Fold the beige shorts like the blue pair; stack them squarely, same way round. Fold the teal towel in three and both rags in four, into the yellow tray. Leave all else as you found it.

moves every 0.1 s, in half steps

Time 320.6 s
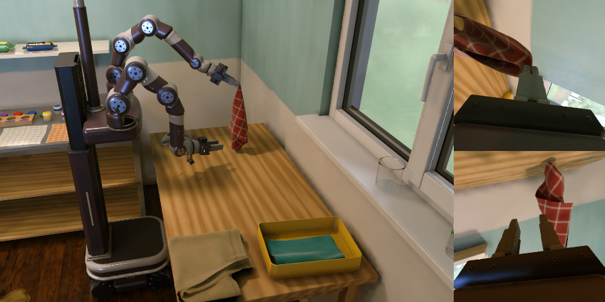C530 R496742686583518552447498585036e438663655 L518676723588546488546411495002e412609736

R493510491 L502488493500502500500e503496497
R498504499 L499498498e502502499
R498498501 Le502502499
hold
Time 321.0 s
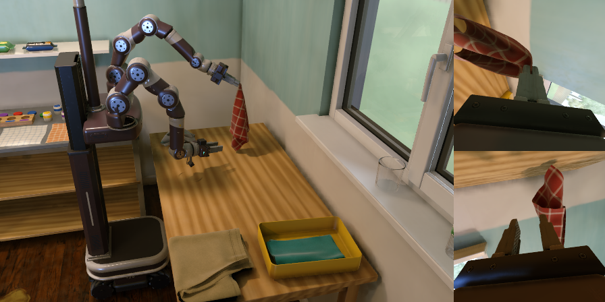C530 R496744685583517553447500585036e439665654 L519676722588546488546411494002e412608736

hold
hold
hold
R499498502
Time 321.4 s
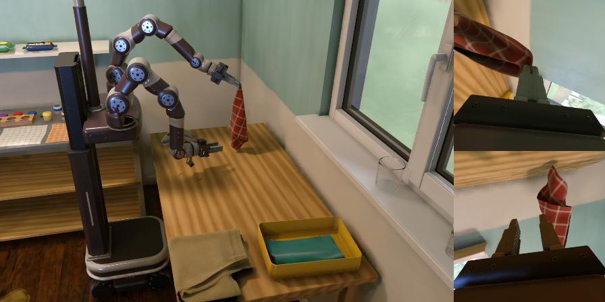C530 R496744685583517553447500585036e439665654 L519676722588546488546411494002e412608736

R499498502
hold
hold
hold
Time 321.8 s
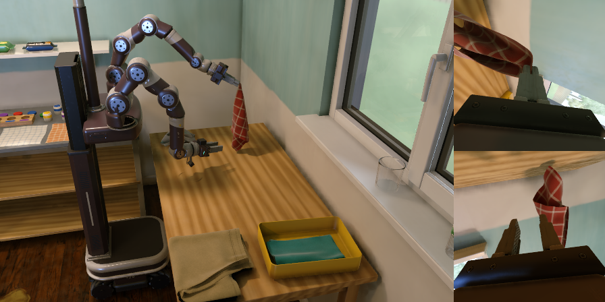C530 R496744685583517553447500585036e439665654 L519676722588546488546411494002e412608736

hold
hold
hold
hold
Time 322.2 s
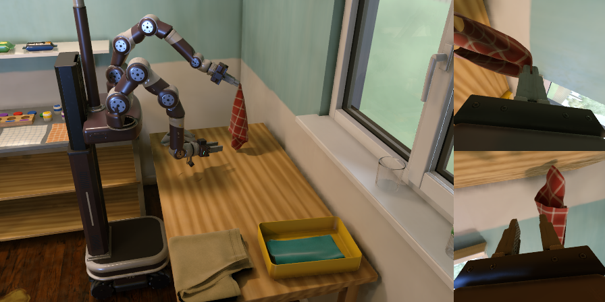C530 R496744685583517553447500585036e439665654 L519676722588546488546411494002e412608736

hold
hold
hold
hold
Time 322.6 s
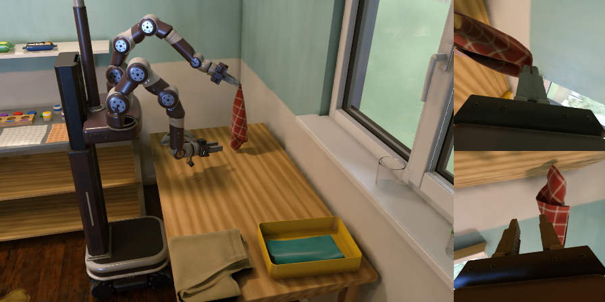C530 R496744685583517553447500585036e439665654 L519676722588546488546411494002e412608736

hold
hold
hold
hold
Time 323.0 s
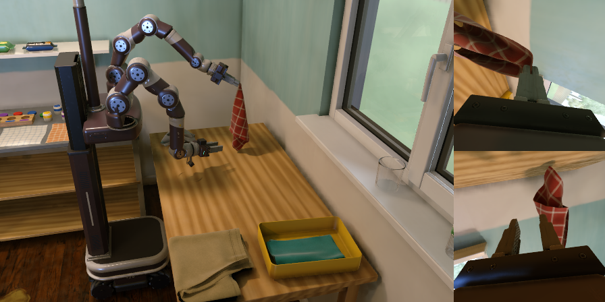C530 R496744685583517553447500585036e439665654 L519676722588546488546411494002e412608736

hold
hold
hold
hold
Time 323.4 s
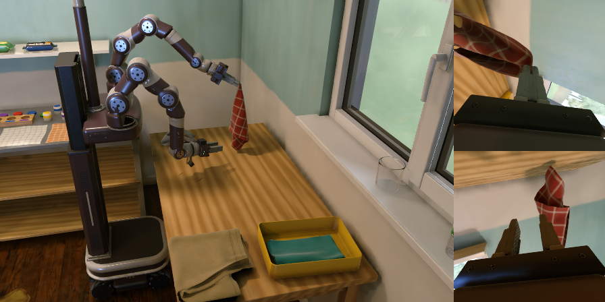C530 R496744685583517553447500585036e439665654 L519676722588546488546411494002e412608736

hold
hold
hold
hold
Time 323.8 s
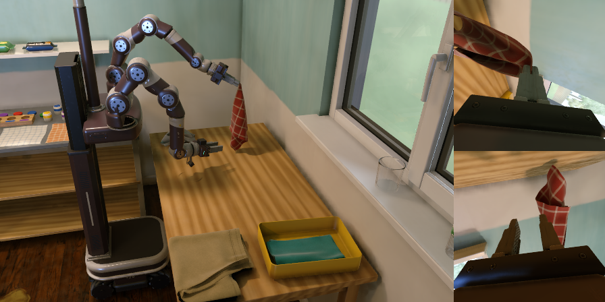C530 R496744685583517553447500585036e439665654 L519676722588546488546411494002e412608736

hold
hold
hold
hold
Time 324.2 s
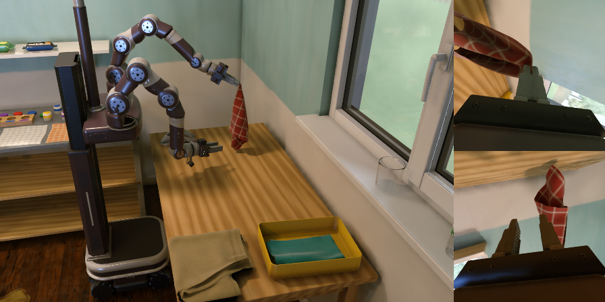C530 R496744685583517553447500585036e439665654 L519676722588546488546411494002e412608736

hold
hold
hold
hold
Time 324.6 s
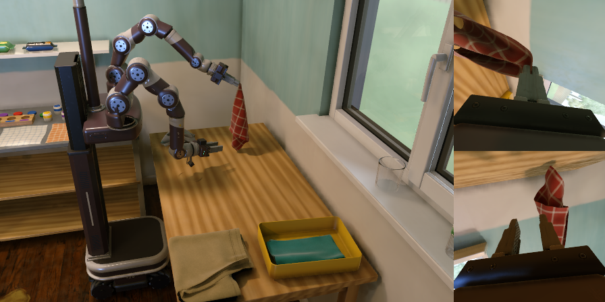C530 R496744685583517553447500585036e439665654 L519676722588546488546411494002e412608736

hold
hold
hold
hold
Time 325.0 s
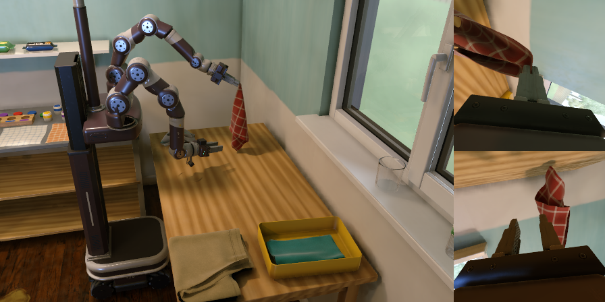C530 R496744685583517553447500585036e439665654 L519676722588546488546411494002e412608736

hold
hold
hold
hold
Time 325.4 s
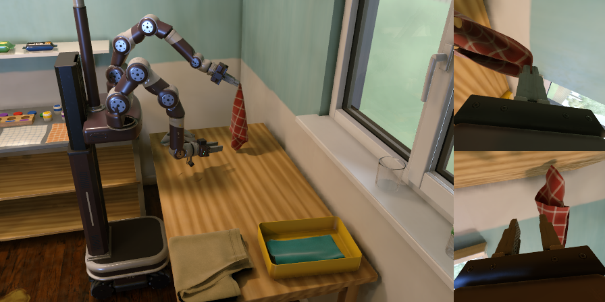C530 R496744685583517553447500585036e439665654 L519676722588546488546411494002e412608736

hold
hold
hold
hold
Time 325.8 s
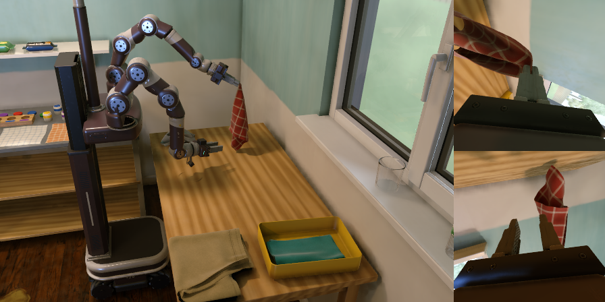C530 R496744685583517553447500585036e439665654 L519676722588546488546411494002e412608736

hold
hold
hold
hold
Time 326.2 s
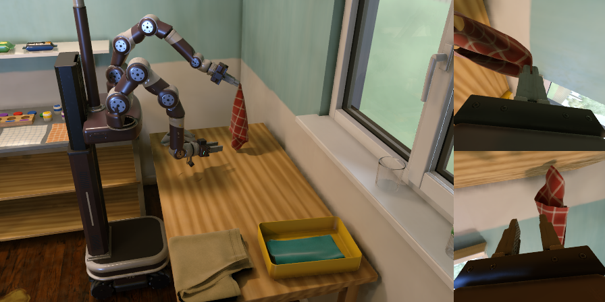C530 R496744685583517553447500585036e439665654 L519676722588546488546411494002e412608736

hold
hold
hold
hold
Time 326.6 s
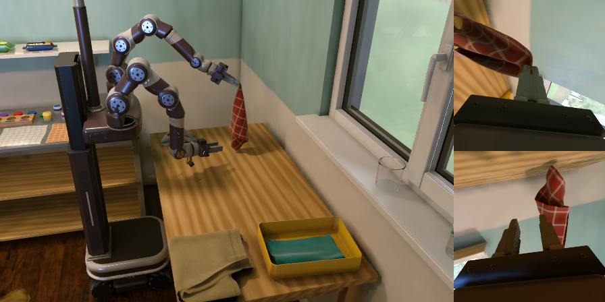C530 R496744685583517553447500585036e439665654 L519676722588546488546411494002e412608736

hold
hold
hold
hold
hold
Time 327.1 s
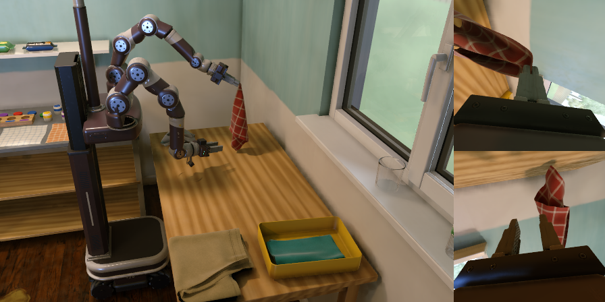C530 R496744685583517553447500585036e439665654 L519676722588546488546411494002e412608736

R496498507500502500500
R494496516499504498500e503498524
R493494527499508498500e507496540
R492494538500510500500 Le500502500
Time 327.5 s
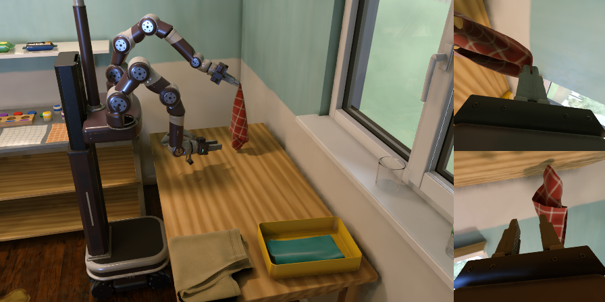C530 R495743690586517549450500587036e440665659 L519676722588546488546411494002e412608736

R492492544500510500500
R491490548499512498503
R491488550499514498500
R491490550500514500500
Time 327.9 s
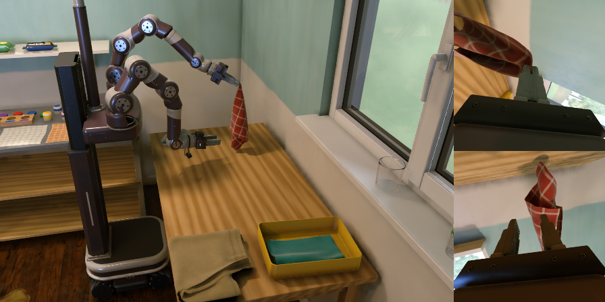C530 R494742699589516542457500590039e436663672 L519676722588546488546411494002e412608736

R492488552500512500496
R492488552499512498495
R493488550499514498500
R495486549500514500500
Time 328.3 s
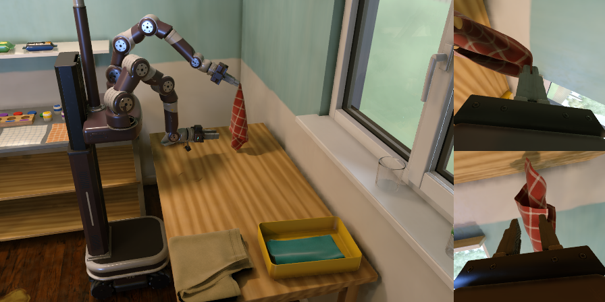C530 R493739712594516532468500595034e430662684 L519676722588546488546411494002e412608736

R494484554500516500500
R496482557499518498500
R499482561499518498503
R500482560500516500497
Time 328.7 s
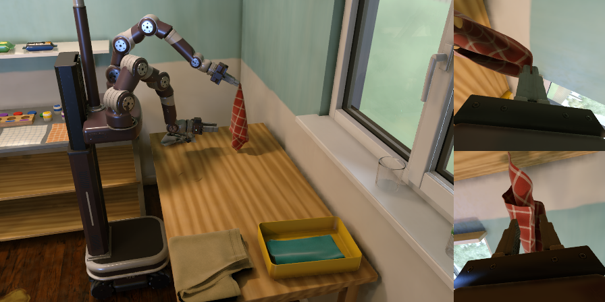C530 R493736725597515519480501598037e423661695 L519676722588546488546411494002e412608736

R503484555500516500500
R508484550500518500497
R512488536502518499500
R517492524502516499500
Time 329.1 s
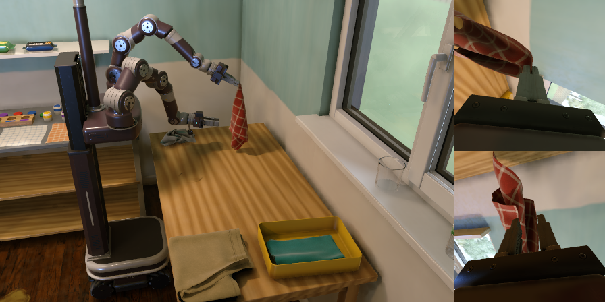C530 R495733735599514506494500600030e420663703 L518676723588546488546411494002e412608736

R529496513499512498500
R539500506499508498500
R546502500499506498503
R545504496499506498500
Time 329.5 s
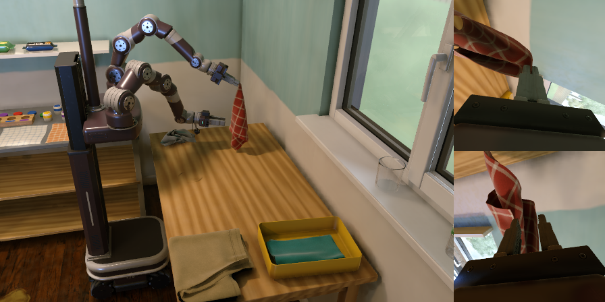C530 R504733736599512499501501600033e424668705 L519676723588546488546411494002e412608736

R536504494502504499496
R525502493502502499500
R513498496
hold
